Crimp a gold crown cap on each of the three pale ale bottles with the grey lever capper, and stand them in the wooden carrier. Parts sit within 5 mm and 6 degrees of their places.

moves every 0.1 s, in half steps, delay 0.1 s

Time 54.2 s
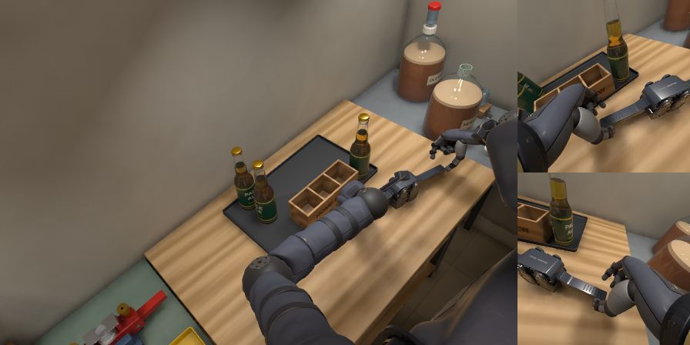C547 R609721441469594484453500588026t515518624i515575625m506544574r490540566l478539560e668628374 L546721407531594516547500412026t515481624i515425626m506456574r490460566l479461560e484661324

hold
L500500500
Le499494506
hold
hold
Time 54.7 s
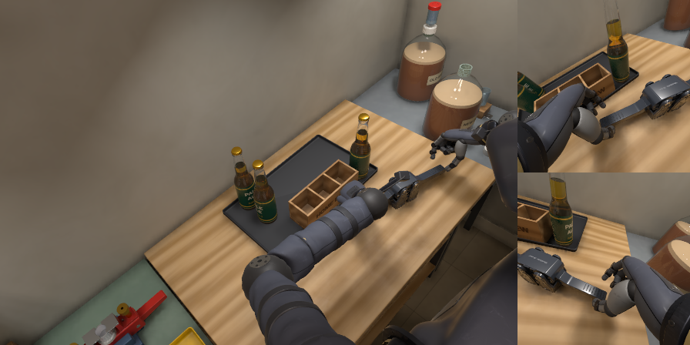C547 R609721441469594484453500588026t515518624i515575625m506544574r490540566l478539560e668628374 L546721407530594516547500412026t515481624i515425626m506456574r490460566l479461560e484661324

R500516500500498497500 L500518500
R499534498 L500534500e516524488
R499540498 L500538497501500502500e519534481
R500532500 L499532498e517526485
R500518500 L500518500
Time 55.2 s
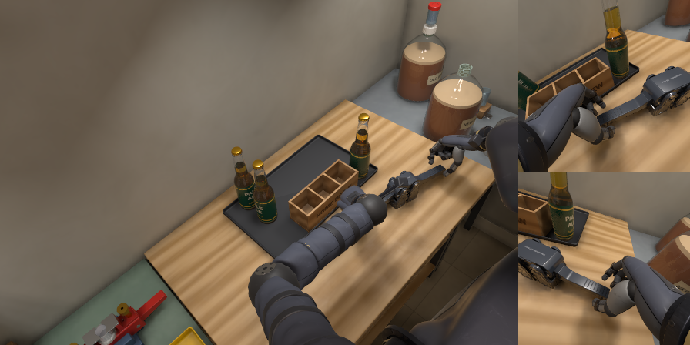C547 R609728440471594484452500588026t515518624i515575625m506544574r490540566l478539560e666632375 L546728407530594516547500412026t515481624i515425626m506456574r490460566l479461560e486665322

L500504500500500500500
hold
hold
hold
hold
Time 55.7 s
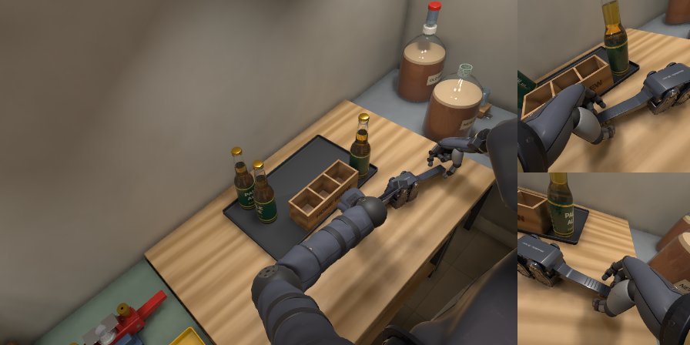C547 R609729441471594484452500588026t515518624i515575625m506544574r490540566l478539560e666633375 L546729407530594516547500412026t515481624i515425626m506456574r490460566l479461560e487666321

Rt500505500i500496500 Lt500495501i500505500
hold
Lt500495500i500506500
Rt500504500i500497500 Lt500494500i500506500
Ri500497500 Lt500494500i500506500
